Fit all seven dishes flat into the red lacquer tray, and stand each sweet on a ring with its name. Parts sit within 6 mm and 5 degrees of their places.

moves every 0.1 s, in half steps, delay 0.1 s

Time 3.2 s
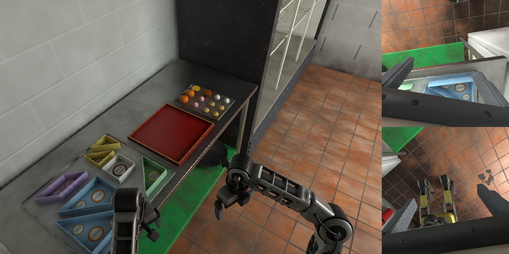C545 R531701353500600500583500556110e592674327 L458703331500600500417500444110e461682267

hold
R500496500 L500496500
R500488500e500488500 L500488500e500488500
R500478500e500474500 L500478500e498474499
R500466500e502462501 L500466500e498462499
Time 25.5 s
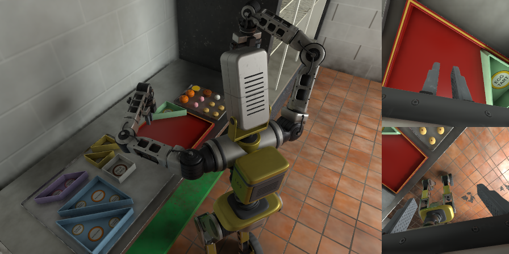C545 R556655505500600500591500541110e612628469 L439742497500600501535499594022e430700426

L427500416499546502500
L427500416499546502500
L427500416498546499500
L427500416498546499500
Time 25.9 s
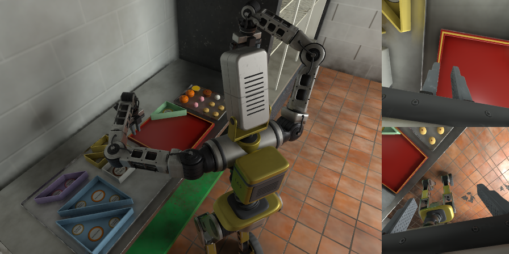C545 R556655505500600500591500541110e612628469 L422742477500600501568499573022e423699403

L427502416500548500500
L429502417500548500500
L427500416500548500500
L427498416499546502500
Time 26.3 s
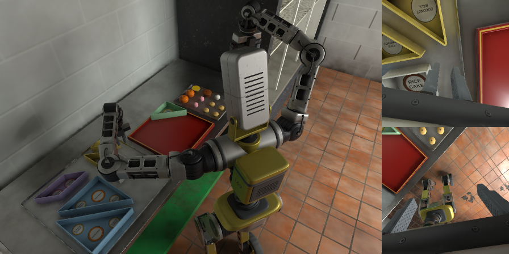C545 R556655505500600500591500541110e612628469 L409742461501600501587499550022e423698391

L427500416499546502500
L427500416500548500500
L427500416500548500500
L427500416499548502500
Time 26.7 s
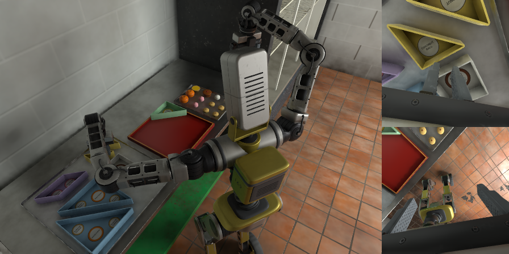C545 R556655505500600500591500541110e612628469 L391742441501600501599499513022e425696376

L428500415499548502500
L428502415500548500500
L427504416500546500500
L428510419499546502500
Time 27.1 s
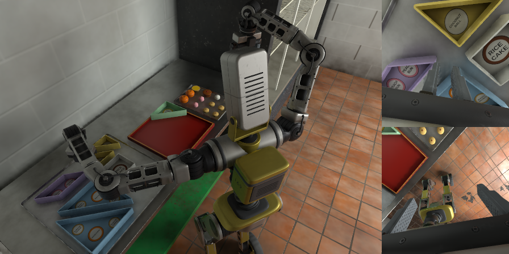C545 R556655505500600500591500541110e612628469 L378742425501600500598499483022e426695372

L429514420499546502500
L439516430499540502500
L452516446499532502500
L470514466499522502500
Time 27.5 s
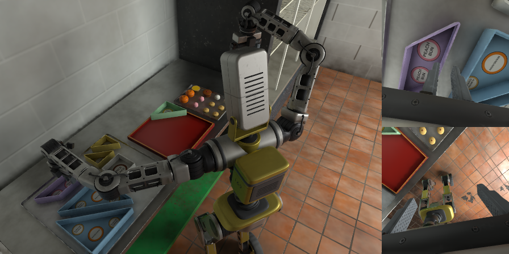C545 R556655505500600500591500541110e612628469 L362745407500600500587500451022e425696374

L484508484
L493504495500504500500
hold
L500500500
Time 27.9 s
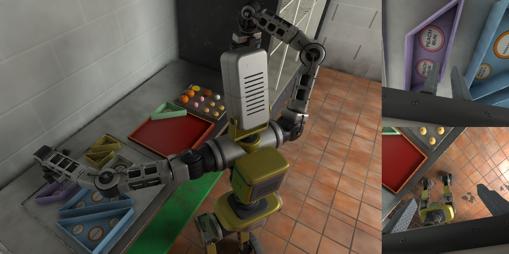C545 R556655505500600500591500541110e612628469 L359747403500600500583500444022e425696375

hold
hold
L503510500
L503522500
L501528498
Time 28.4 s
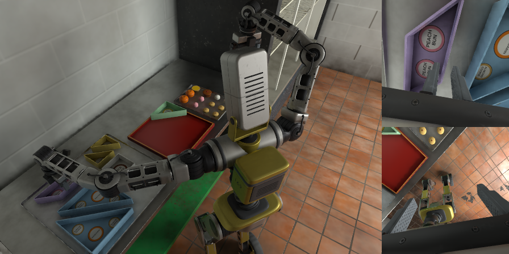C545 R556655505500600500591500541110e612628469 L359747403500600500583500444022e425696375

L500528500
L500524500
L500516500
L500508500
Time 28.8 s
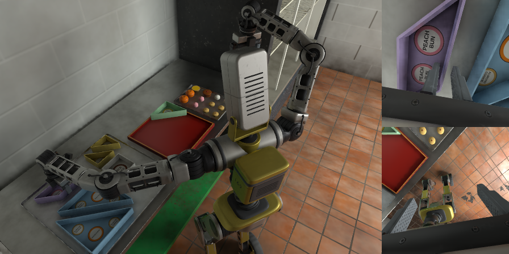C545 R556655505500600500591500541110e612628469 L359753403500600500583500444022e425697374

hold
hold
L500500500500498500478
hold
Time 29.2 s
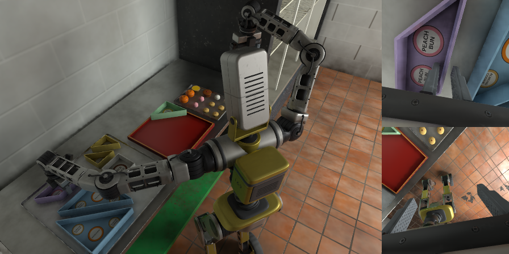C545 R556655505500600500591500541110e612628469 L359754403500600500583500444017e425697374

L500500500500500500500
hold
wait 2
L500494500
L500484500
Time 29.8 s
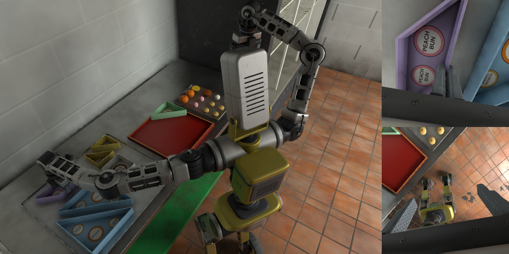C545 R556655505500600500591500541110e612628469 L359754403500600500583500444003e425697374

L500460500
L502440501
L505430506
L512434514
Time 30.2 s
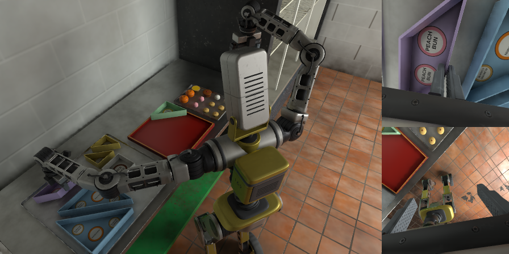C545 R556655505500600500591500541110e612628469 L359747403500600500583500444008e425696374

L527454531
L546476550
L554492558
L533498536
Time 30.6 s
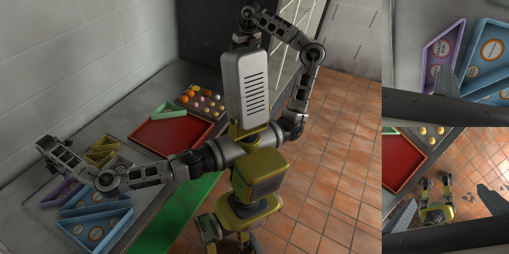C545 R556655505500600500591500541110e612628469 L365737409500600500583500444000e426695373

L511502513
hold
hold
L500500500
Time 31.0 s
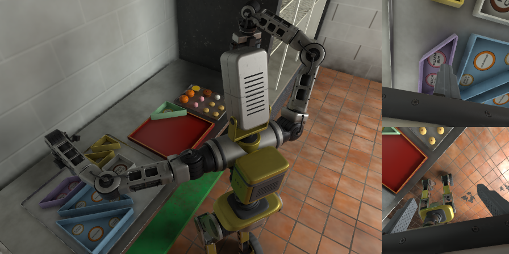C545 R556655505500600500591500541110e612628469 L369736414500600500583500444000e426695372

L500500500500500500522
hold
hold
hold
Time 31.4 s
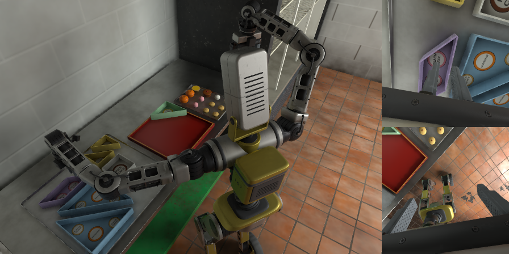C545 R556655505500600500591500541110e612628469 L369736414500600500583500444022e426695372

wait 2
L498502486500498500500
L492508470500496500500
L486516444500494500500
L481526427500492500500
